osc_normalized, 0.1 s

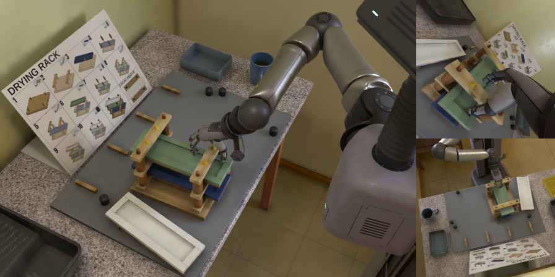R 415 -125 176, 1 0 -100, 100 -10 1, 61, tips 13 3 104, 20 76 105, 5 76 106, -8 34 55. Base. Camera 208 558 1055, 19 -63 -75, -95 -31 1

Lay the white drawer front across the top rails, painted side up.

[0.010, 0.023, 0.066, -0.001, 0.006, 0.049, -0.50, 0.000, 0.000, 0.000, 0.000, 0.000, 0.000, 0.000, 0.000, 0.000, 0.000, 0.000, 0.000, 0.000, 0.000, 0.000]
